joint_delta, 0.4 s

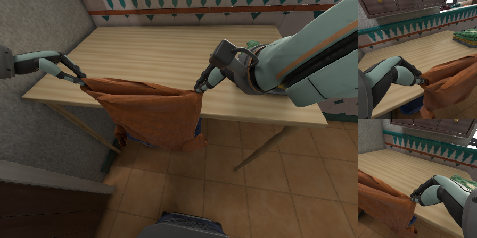R joints 119 62 -69 129 86 -78 138, 512 19 912, 0 57 -82, 100 1 0, 0, tips 13 38 104, 18 43 106, 3 39 106. L joints 12 87 38 117 125 -77 65, 511 321 913, 0 -57 -82, -100 0 0, 0, tips 14 -35 105, 18 -44 106, 3 -38 105. Torso joints 61. Base. Head 10 33. Camera 289 17 1124, 53 14 -83, 16 -99 -7

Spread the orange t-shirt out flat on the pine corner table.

R499500500500499501500500t504530482i497477488m502488492 L500500498499500501499500t504466480i498522488m501511493 B500500500
